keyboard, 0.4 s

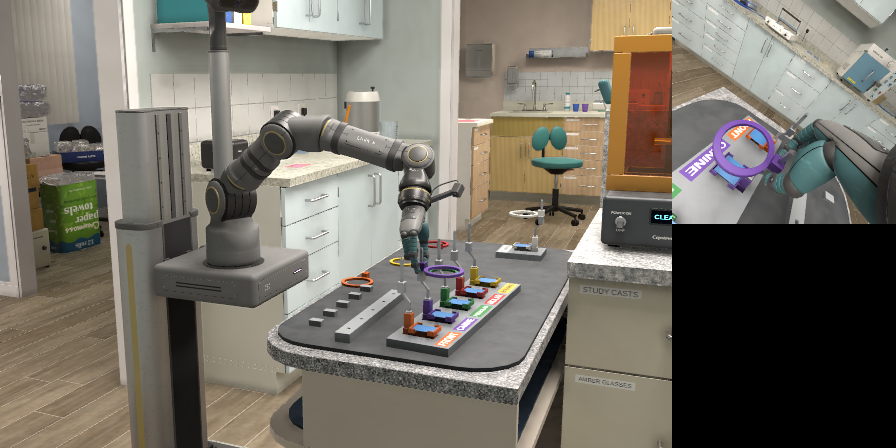R 156 354 1374, 18 98 -10, -49 0 -87, 14, tips 13 21 104, 13 57 105, 5 37 56. Base. Camera 481, 0 19 98, 100 1 0

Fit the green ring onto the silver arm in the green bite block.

> r3 middle 0 0 3
